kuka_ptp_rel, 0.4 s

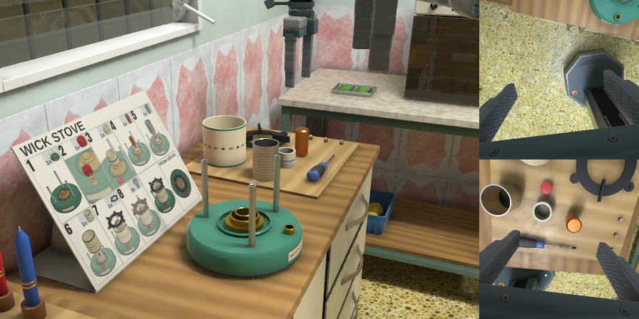R joints 92 76 -89 115 92 -93 62, 490 -462 1101, 0 0 -100, -39 -92 0, 114. L joints 122 55 -88 122 -59 103 -109, 435 272 1319, 0 0 -100, 0 -100 0, 128. Torso joints 826. Base. Camera 563 993 1455, 6 -92 -38, -100 -6 0

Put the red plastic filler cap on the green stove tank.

R: PTP_REL {A1 -6.83, A2 -7.61, A3 -1.81, A4 -10.30, A5 -4.42, A6 7.47, A7 -2.44}
R: GRIP(100.0)
L: PTP_REL {A1 0.07, A2 0.06, A3 0.04, A4 0.17, A5 0.07, A6 -0.02, A7 0.12}
